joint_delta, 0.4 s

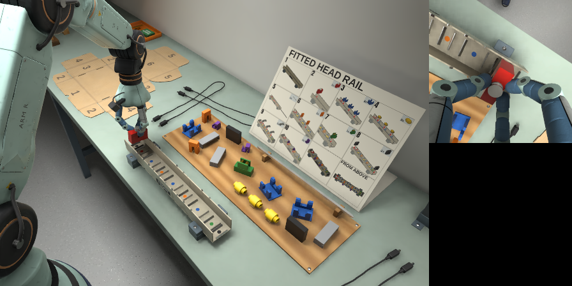R joints -23 29 97 -4 56 -52, 423 185 102, -16 -6 -99, 21 97 -9, 17, tips 0 -21 146, 10 10 143, -10 10 143. Torso joints 252. Base. Camera -44 -484 752, 57 46 -67, 61 -79 -2

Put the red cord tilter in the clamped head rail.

R505512499504487498485t500512494i494491495m507491495 B500500500
